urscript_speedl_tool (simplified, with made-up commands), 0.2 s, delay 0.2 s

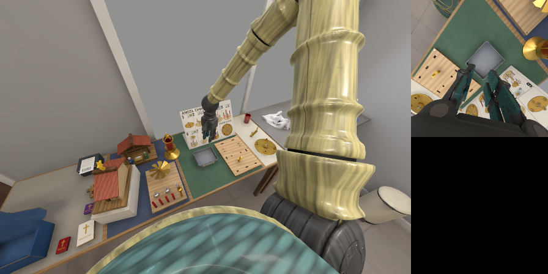R 21 595 582, -1 100 0, -77 -1 63, 30. Base. Camera 825, 0 72 70, 100 0 0

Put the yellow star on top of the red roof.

speedl(in_tool([-0.181, -0.205, 0.085, 0.00, 0.00, 0.65]), a=5)
rq_move(187)
set_base([0.000, 0.000, 0.00])
